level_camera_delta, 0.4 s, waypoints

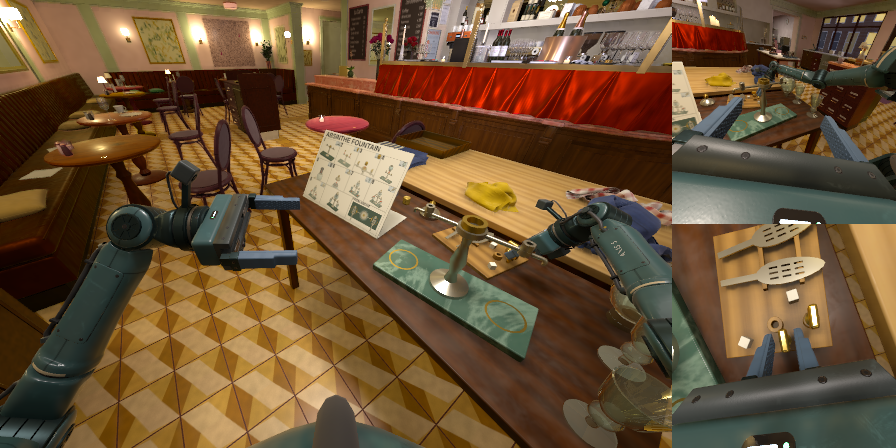R 519 461 492, -23 87 44, 88 0 47, 28. L -70 213 285, 99 7 9, 9 11 -99, 110. Base. Head 0 36. Camera 1274, 0 59 81, 100 0 0

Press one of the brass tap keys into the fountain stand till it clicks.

R499502500500500500472 B500500500
